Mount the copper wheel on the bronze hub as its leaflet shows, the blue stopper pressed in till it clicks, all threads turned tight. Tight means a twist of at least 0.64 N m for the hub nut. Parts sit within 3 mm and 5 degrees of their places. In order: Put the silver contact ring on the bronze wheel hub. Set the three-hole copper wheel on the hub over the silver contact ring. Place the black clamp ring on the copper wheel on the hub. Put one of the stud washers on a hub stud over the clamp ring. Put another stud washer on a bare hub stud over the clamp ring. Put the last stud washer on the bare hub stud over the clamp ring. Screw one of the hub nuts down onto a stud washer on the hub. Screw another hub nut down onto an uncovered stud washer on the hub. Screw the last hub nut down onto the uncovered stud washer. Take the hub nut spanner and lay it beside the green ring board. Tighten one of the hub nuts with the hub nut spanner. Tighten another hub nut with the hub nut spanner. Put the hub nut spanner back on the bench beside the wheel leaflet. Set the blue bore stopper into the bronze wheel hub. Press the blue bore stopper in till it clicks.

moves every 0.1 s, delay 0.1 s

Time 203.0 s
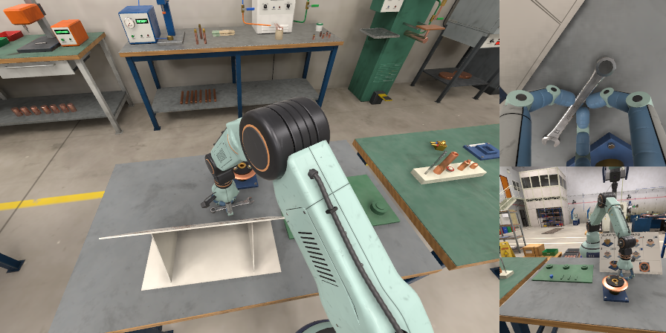C547 R479674357500600500468500595013t500480632i510506632m490506632e513549308

Ri496497500m504497500
hold
Ri496497500m504497500
Rt500502500i500499500m500499500
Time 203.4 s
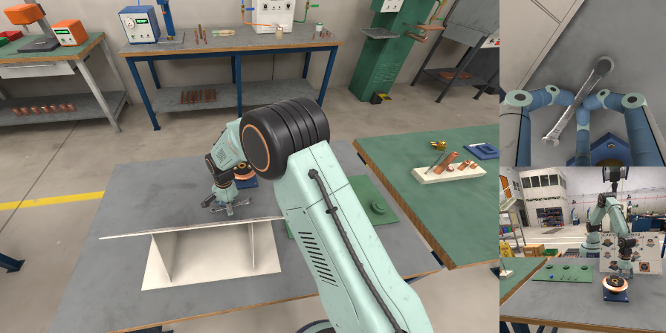C547 R479674357500600500468500595008t500480632i507505633m493505633e513549308

Rt500505499i496497497m504497497
Rt500506498i495497496m505497496
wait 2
R500492499
R501479500
R503466502500503500500
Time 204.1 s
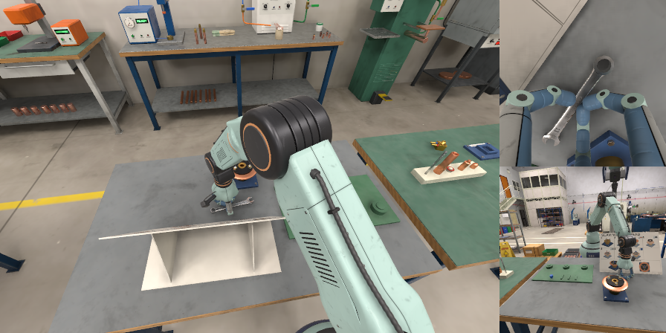C547 R479670357500600500467500595007t500481633i507505632m493505633e514546306

R506458504500506500500
R511456508500510500500
R518458512500516500500
R525465518499522500500
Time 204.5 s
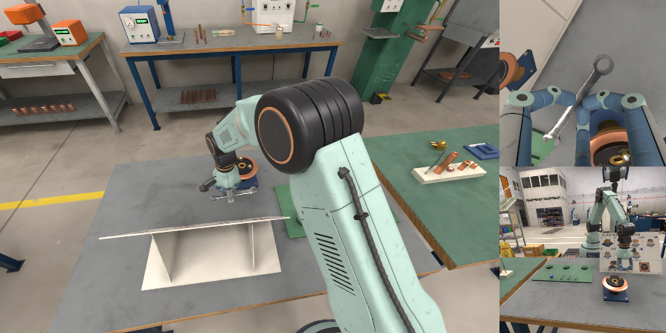C547 R484652361499600501483499599007t500481633i507505632m493504633e521537301

R529473521499526500500
R533482523500530500500
R534489524500530499500
R534494525500531499500
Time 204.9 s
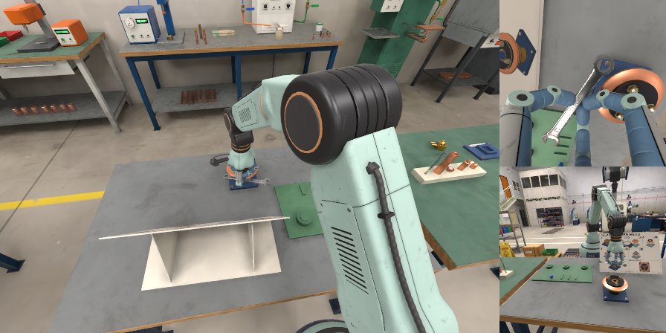C547 R498643371499600500526500597007t500481633i507505632m493504633e528535302

R533498524500531500500
R534500524500531500500
R534501524500530500500
R534503524500530499500
